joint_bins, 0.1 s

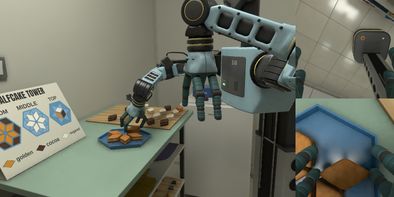R joints 81 38 -94 102 -123 100 35, 507 -216 54, 24 -43 -87, -87 -49 0, 70, tips 19 -43 131, 19 43 131, -19 44 131, -19 -44 131. L joints 117 81 -88 119 -71 113 -48, 360 338 270, 0 0 -100, 0 -100 0, 112, tips 19 66 131, 19 -66 131, -19 -66 131, -19 66 131. Torso joints 727. Base. Camera 545 885 419, -11 -97 -21, -99 12 -4

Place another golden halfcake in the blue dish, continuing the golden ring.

127 128 128 128 127 127 128 179 128 123 128 128 133 128 128 134 128 128 122 128 128 128 128 128 128 128 128 255 128 128 128 128 128 128 128 128 128 128 128 128 128 128 128 128
